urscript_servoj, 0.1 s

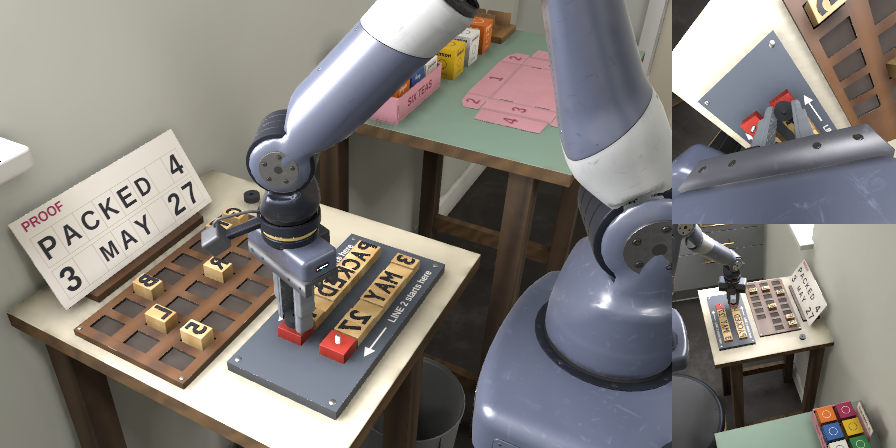R joints -24 32 107 0 42 -46, 396 148 45, 0 0 -100, 94 -34 0, 24. Torso joints 459. Base. Camera 37 655 607, 42 -71 -57, -86 -50 -1
servoj([-0.4131, 0.5536, 1.8599, 0.0014, 0.7298, -0.8070])
rq_move(199)
set_torso([0.459])
set_base([0.000, 0.000, 0.0000])

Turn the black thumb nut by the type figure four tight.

servoj([-0.4141, 0.5523, 1.8599, -0.0037, 0.7265, -0.3211])
rq_move(220)
set_base([0.000, 0.000, 0.0002])
